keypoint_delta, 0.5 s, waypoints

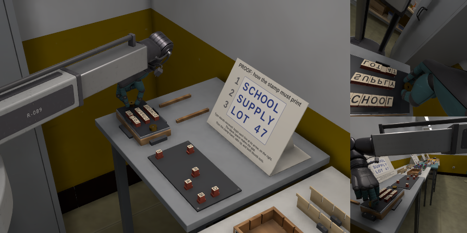R -184 907 1433, 0 100 0, -99 0 -11, 19, tips 15 30 122, 23 62 123, 6 66 123, -8 29 68, -17 31 60. Base. Camera 963, -2 56 83, 100 4 0

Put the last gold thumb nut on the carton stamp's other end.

R498500500485500490515500510t501508498i500498499m500495498r500501497l501500500 B500500500
